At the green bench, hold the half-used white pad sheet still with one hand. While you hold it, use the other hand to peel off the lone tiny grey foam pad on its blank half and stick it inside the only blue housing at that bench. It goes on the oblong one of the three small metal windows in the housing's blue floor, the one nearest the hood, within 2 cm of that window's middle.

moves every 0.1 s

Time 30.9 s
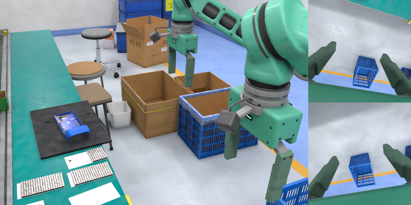C528 R522597473500600500460500592104e606570448 L545591355500600500460500592104e634554339

hold
B500498501
B498492503
B497484506
B495476510
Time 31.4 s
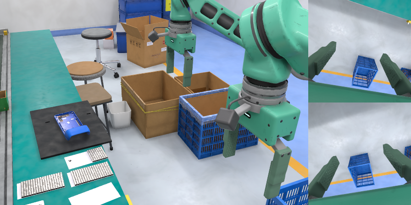C528 R520597476500600500459500591104e605570451 L545591358500600500459500591104e634554342

B494468513
B493461516
B492455518
B490449520
B489443522
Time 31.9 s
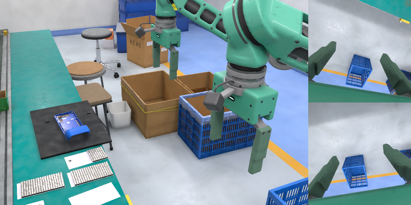C528 R509597490500600500453500588104e595570469 L541591373500600500453500588104e632555362

B489439524
B488434527
B488432528
B488430528
B487429528
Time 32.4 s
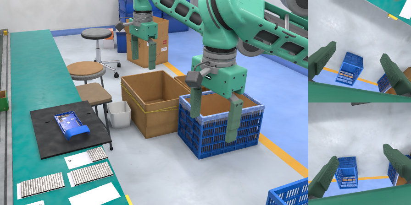C528 R490597509500600500445500583104e579570496 L534591396500600500445500583104e625555393

B487428529
B487429529
B488431528
B488433527
B489436526
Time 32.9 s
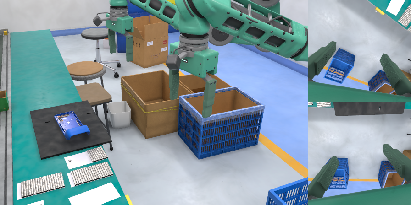C528 R468597527500600500436500577104e558570524 L523591420500600500436500577104e615555426

B489440524
B490445522
B491451520
B492457517
B493464514
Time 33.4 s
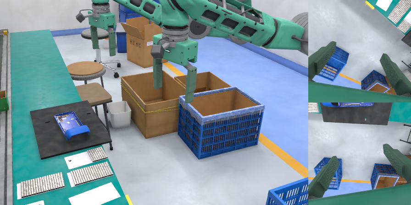C528 R451597539500600500431500572104e540570543 L514591436500600500431500572104e604554451

B494472511
B496479509
B498487506
hold
hold
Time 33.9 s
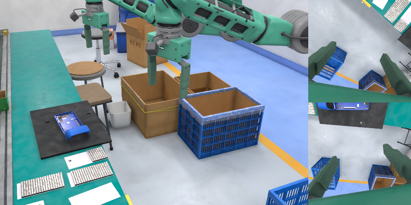C528 R446597542500600500429500571104e533570549 L511591440500600500429500570104e600554459

hold
hold
hold
hold
hold
hold
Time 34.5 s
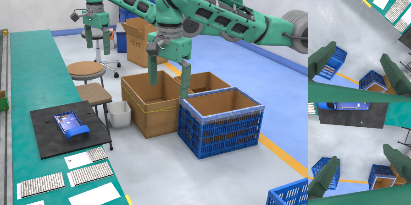C528 R446597541500600500429500571104e534570549 L512591440500600500429500570104e600554458

R500503500 L500503500
R500508500e500508500 L500508500e500508500
R500515500e500514500 L500515500e500515500
R500520500e500520500 L500520500e500520500
R500524500e500524500 L500525500e500523500
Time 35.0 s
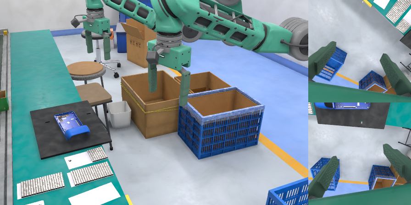C528 R446603542500600500429500571104e534575549 L512597440500600500429500570104e600559459

R500526500e500526500 L500526500e501525500
R500528500e500528500 L500528500e501527500
R500526500e500526500 L500525500e500526500
R500524500e500524500 L500524500e500525500
R500523500e500523500 L500523500e500524500
